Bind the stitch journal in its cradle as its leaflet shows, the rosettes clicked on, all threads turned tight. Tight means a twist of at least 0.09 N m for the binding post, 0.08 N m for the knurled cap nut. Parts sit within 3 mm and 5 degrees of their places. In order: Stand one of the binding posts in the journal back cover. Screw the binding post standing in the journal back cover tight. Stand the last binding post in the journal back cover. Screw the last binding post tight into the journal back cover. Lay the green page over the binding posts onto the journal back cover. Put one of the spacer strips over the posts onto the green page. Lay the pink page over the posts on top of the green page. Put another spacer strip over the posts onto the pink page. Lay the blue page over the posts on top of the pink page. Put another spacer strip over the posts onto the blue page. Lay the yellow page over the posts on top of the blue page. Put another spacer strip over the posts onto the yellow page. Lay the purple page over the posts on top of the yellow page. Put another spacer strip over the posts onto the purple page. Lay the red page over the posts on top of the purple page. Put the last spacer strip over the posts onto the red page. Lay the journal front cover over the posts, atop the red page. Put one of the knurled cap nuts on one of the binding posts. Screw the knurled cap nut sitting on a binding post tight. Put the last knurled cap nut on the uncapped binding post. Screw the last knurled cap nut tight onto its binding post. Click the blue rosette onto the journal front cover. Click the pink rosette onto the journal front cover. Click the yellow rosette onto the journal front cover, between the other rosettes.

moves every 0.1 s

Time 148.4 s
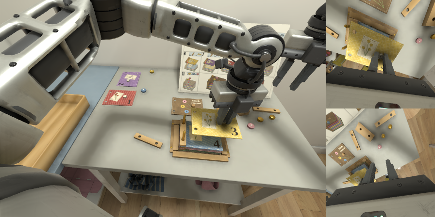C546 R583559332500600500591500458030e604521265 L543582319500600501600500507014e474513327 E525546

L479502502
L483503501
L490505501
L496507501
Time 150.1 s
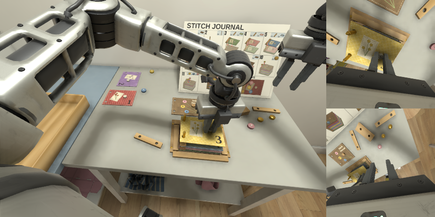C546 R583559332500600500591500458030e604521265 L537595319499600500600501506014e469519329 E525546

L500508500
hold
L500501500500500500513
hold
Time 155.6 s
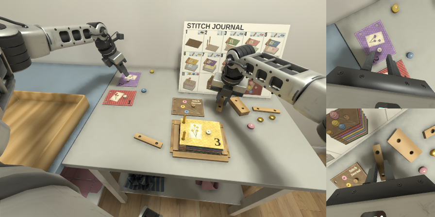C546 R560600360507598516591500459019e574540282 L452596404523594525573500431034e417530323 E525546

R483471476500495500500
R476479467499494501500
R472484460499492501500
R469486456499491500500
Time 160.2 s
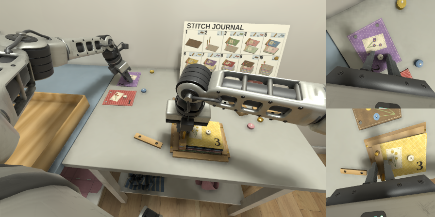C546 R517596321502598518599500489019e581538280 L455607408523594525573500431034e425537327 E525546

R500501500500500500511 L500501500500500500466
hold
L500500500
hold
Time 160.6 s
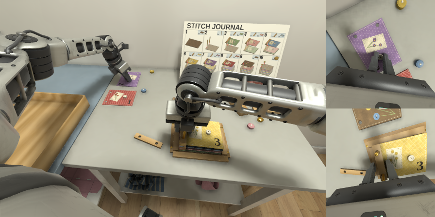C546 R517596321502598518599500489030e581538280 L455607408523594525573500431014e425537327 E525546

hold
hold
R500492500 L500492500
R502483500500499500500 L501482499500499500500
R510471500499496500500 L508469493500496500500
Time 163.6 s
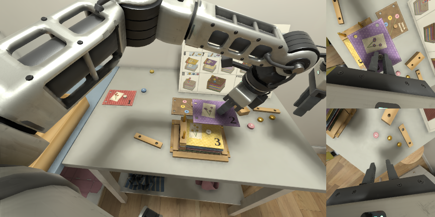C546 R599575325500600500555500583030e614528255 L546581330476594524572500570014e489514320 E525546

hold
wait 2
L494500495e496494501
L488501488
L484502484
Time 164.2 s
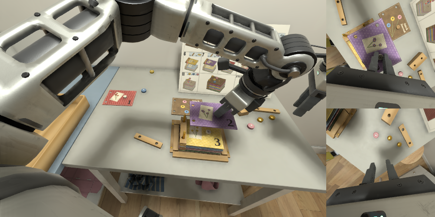C546 R599576325500600500555500583030e614528255 L543581326476594525572500570014e487512321 E525546

L483502483
L485501484
L488501487
L493504493
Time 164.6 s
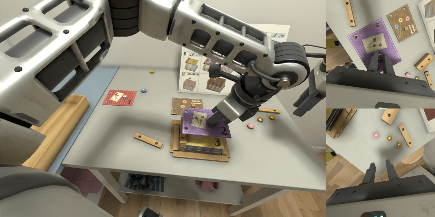C546 R599576325500600500555500583030e614528255 L537582320476594525572500570014e483510323 E525546

L498507498
L500509500
L500509500
L500508500
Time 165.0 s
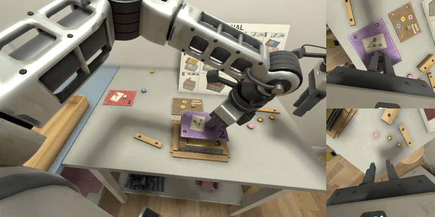C546 R599576325500600500555500583030e614528255 L537586320476594524572500570014e483512323 E525546

L500507500
L500505500
hold
hold
hold
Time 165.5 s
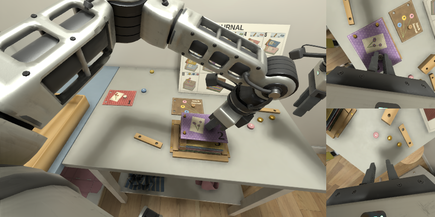C546 R599576325500600500555500583030e614528255 L537587320476594524572500570014e483513323 E525546

L500504500
L500508500
L500511500
L500511500
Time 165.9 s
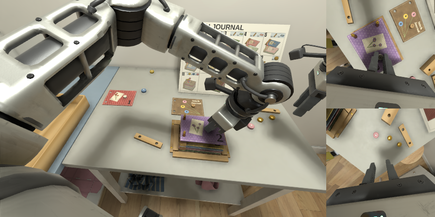C546 R599576325500600500555500583030e614528255 L537591320476594524572500570014e484515323 E525546

L500509500
L501506500
hold
L500501500500500500513
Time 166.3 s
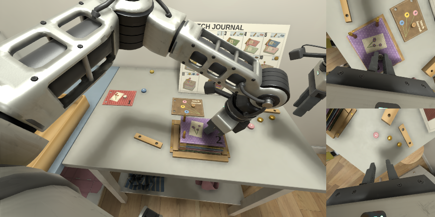C546 R599576325500600500555500583030e614528255 L537593320476594525572500570017e485516323 E525546

hold
hold
hold
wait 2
L500492500
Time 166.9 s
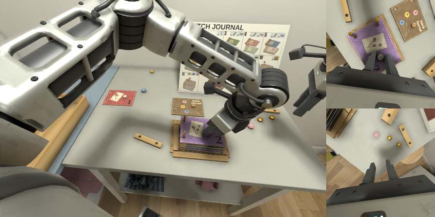C546 R599576325500600500555500583030e614528255 L537593320476594524572500570027e485516323 E525546

L499482502500501500500
L495471509499504499500
L489465520497508497500
L480473535494513496500
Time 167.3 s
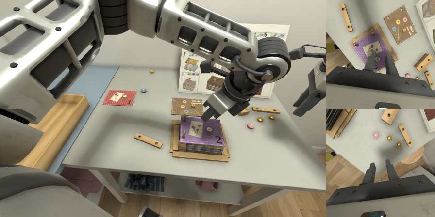C546 R599576325500600500555500583030e614528255 L533580326481595524578500563027e478510325 E525546

L473486547491518495507
L470494552490520494500
L470495553490521495500
L470496551490521496500
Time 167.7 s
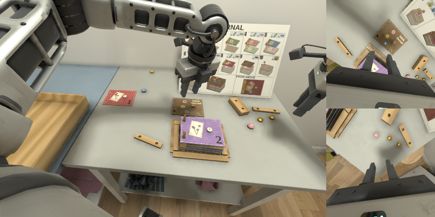C546 R599576325500600500555500583030e614528255 L520577348494599512593501538034e455512330 E525546

L471496548491519497500
L475497541492516497500
L480497532493514498500
L486498522496510499500
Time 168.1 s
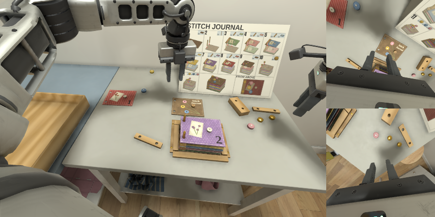C546 R599576325500600500555500583030e614528255 L510576365500600501599500516034e446517331 E525546

L492499513498506500500
L496499506
hold
hold
hold
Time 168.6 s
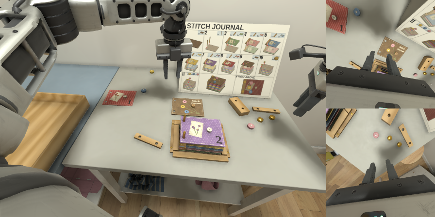C546 R599576325500600500555500583030e614528255 L508576367500600500599500512034e446517331 E525546

B500500505
B500500519
L499500500 B500500537
R498500501 B500500549
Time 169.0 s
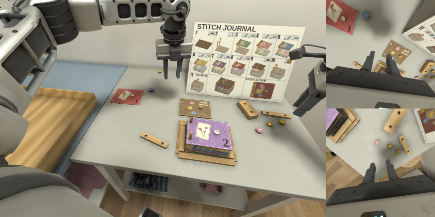C546 R595577323500600500554500584030e611528251 L504576364500600500599500513034e444518329 E525546

L498500500 B500500549
B500500539
L501500500 B500500521
hold
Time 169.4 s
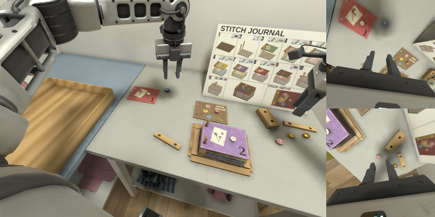C546 R596580323500600500556500583030e610531253 L506579366500600500599500511034e443521331 E525546

R502500499 L502500500
hold
hold
hold
hold
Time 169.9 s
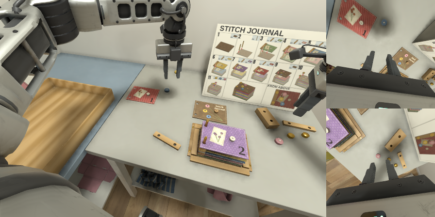C546 R596580323500600500556500583030e610531252 L506579366500600500599500511034e443521331 E525546

R493500500 L494503503
R483500499 L486506507
R468500498 L472512514
R455500497 L461517520
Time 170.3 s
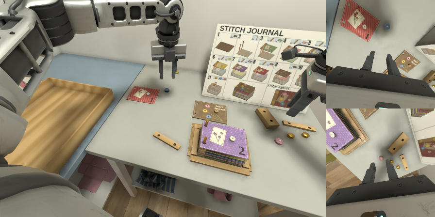C546 R589580323500600500556500583030e609532254 L500582369500600500599500511034e439523331 E525546

R445500497 L455521523
R440500497 L456523523
R438501497 L467527517
R438501497 L481529510
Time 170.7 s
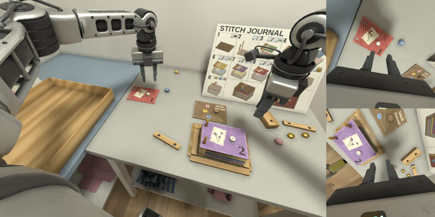C546 R564580321501600500556500583030e603532261 L482592379500600500599500511034e430528330 E525546

R439503497 L493523504
R439505496 L498515501
R440508496
R440510497 L500502499
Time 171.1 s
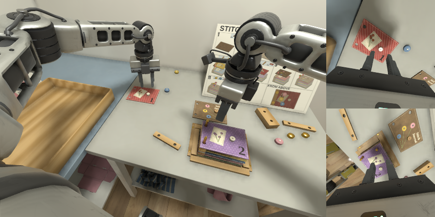C546 R537582320501600500556500583030e590533272 L480600380500600500599500511034e430532330 E525546

R440513497
R441515497 L500500500
R444517497
R449519497
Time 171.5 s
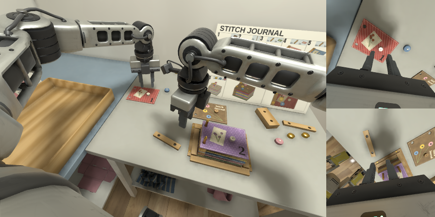C546 R512588319501600500556500583030e573535281 L480600379500600500599500511034e430532330 E525546

R463523497
R480527499
R493522500
R498514500
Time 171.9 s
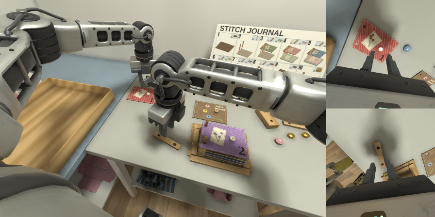C546 R501598318501600500556500583030e564541283 L480600379500600500599500511034e430532330 E525546

R500507500
hold
hold
hold
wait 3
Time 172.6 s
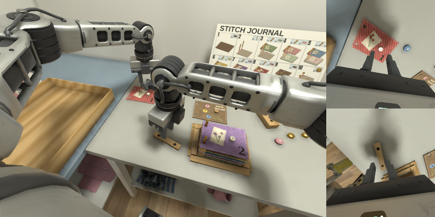C546 R501600318500600500556500583030e564542283 L480600379500600500599500511034e430532330 E525546

R500505500
R500512500500499500500
R500520499
R500523499
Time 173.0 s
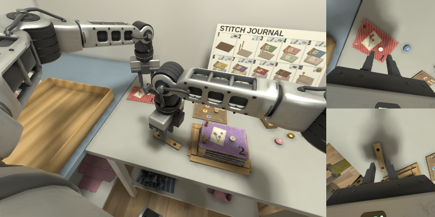C546 R501605318500600500556500583030e563544283 L480600379500600500599500511034e430532330 E525546

R500520499
R500515500
R501510500
R500506500
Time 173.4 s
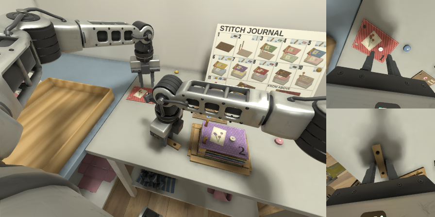C546 R501612318500600500556500583030e563547282 L480600379500600500599500511034e430532330 E525546

R500503501
hold
R500500500
R500500499500500500470
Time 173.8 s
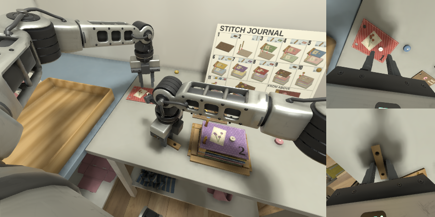C546 R501613318500600500556500583030e563548282 L480600379500600500599500511034e430532330 E525546

hold
R500500500
hold
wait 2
R500492500
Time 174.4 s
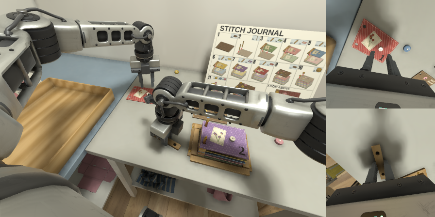C546 R501612318500600500556500583019e563548282 L480600379500600500599500511034e430532330 E525546

R501482500500502500500
R507469499500512500500
R514460498500524500500
R521464496500537500500
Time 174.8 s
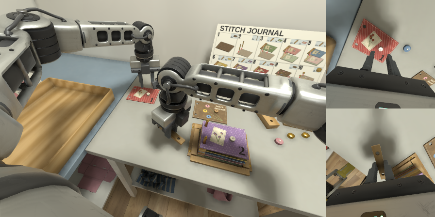C546 R505598317500600501575500567019e567542282 L480600379500600500599500511034e430532330 E525546

R526474496499546500500
R528480495499549500500
R527482495500548500500
R522484496500541500500
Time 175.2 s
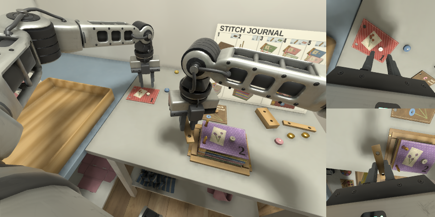C546 R517590315500600500600500502019e578538279 L480600379500600500599500511034e430532330 E525546

R518488497499533500500
R512492499500522500500
R508495499500513500500
R504497499500506499500
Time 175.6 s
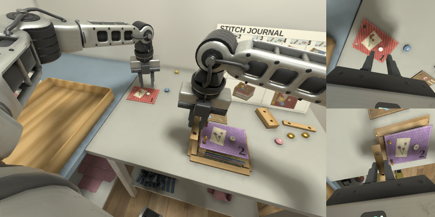C546 R522586314500600500596500473019e583536276 L480600379500600500599500511034e430532330 E525546

hold
R499500500500500500500
hold
hold
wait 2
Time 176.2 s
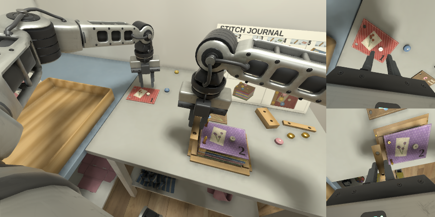C546 R521586314500600500596500472019e583536276 L480600379500600500599500511034e430532330 E525546

R510502501
R520503502
R522502502
R518502502
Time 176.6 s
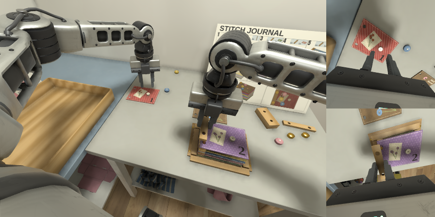C546 R529587315500600500596500472019e587536274 L480600379500600500599500511034e430532330 E525546

R511504501501500499500
R505507500
R501508500
R500509501
